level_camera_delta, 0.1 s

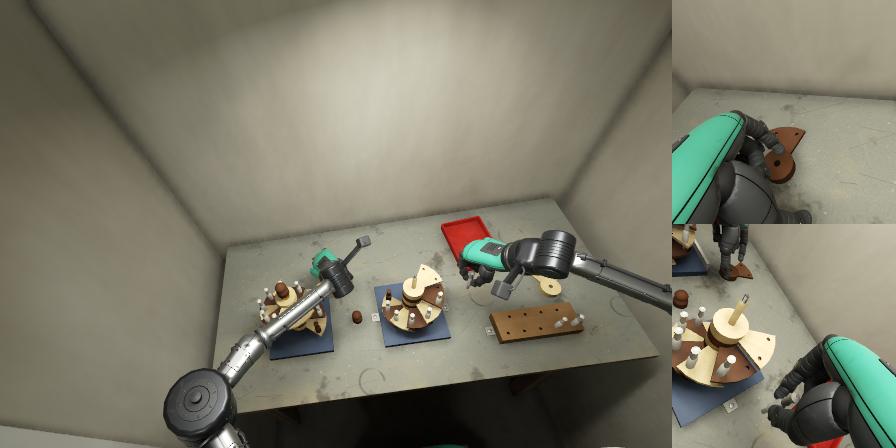R 221 695 355, -2 100 -4, -61 2 79, 0, tips 15 36 124, 16 57 125, 7 44 64, -10 42 57, -21 41 51. L -85 804 466, 26 94 23, 69 -1 -73, 42, tips 15 -8 124, 15 -85 125, 6 -44 74, -10 -41 66, -21 -40 59. Base. Camera 1741, -9 79 61, 99 12 0

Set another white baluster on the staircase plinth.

R457489514501508500500t502514495i502487495m500500500r500501499l500500500 L469519519499484502499t500500500i500500500m500500500r500500500l500500500 B500500500
